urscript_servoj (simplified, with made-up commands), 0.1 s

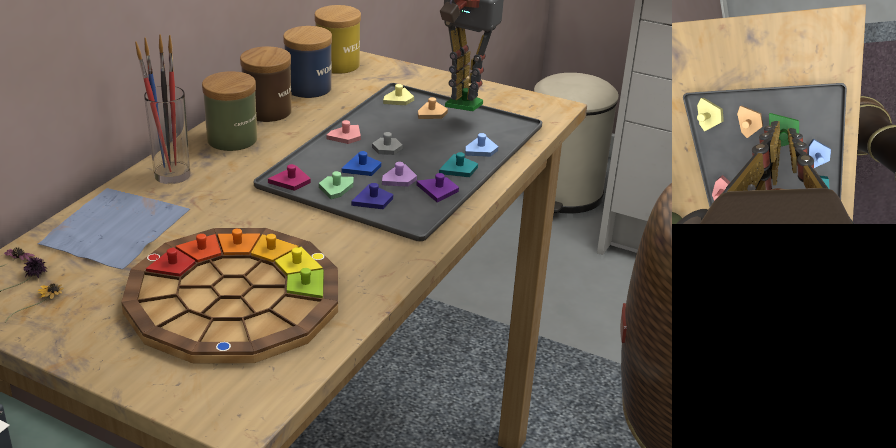R joints 48 33 25 76 0 45 63, 481 -498 927, 1 -1 -100, -93 36 -1, 12. Torso joints 263. Base. Camera 339 1233 1721, 18 -83 -53, -98 -21 0
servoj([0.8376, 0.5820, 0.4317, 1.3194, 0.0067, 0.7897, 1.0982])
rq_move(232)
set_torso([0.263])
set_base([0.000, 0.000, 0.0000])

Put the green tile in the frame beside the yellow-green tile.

servoj([0.7908, 0.5145, 0.4357, 1.3718, -0.0019, 0.8075, 0.9766])
rq_move(255)
set_base([0.000, 0.000, -0.0002])
